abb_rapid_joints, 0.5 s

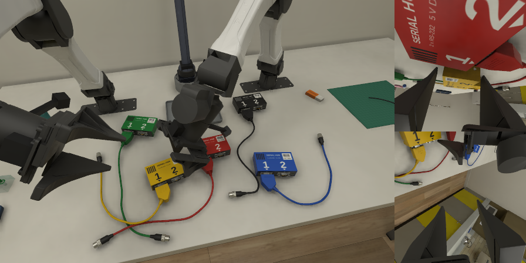R joints -3 27 62 75 37 -12, 460 -191 216, 21 79 -57, -39 61 70, 56. L joints 46 28 97 21 72 -25, 371 -72 27, 15 -60 -79, 97 23 1, 75. Camera 706 -84 499, -67 11 -73, 19 98 -3
T_ROB_R: MoveAbsJ [-3.2,27.0,61.9,75.1,36.7,-12.2], vmax, fine, tool0;
T_ROB_R: g_MoveTo 56.0;
T_ROB_L: MoveAbsJ [46.1,27.9,96.6,21.0,72.2,-25.2], vmax, fine, tool0;
T_ROB_L: g_MoveTo 75.0;

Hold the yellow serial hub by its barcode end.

T_ROB_R: g_MoveTo 56.1;
T_ROB_L: MoveAbsJ [46.2,28.3,96.3,20.6,72.4,-25.1], vmax, fine, tool0;
T_ROB_L: g_MoveTo 49.5;
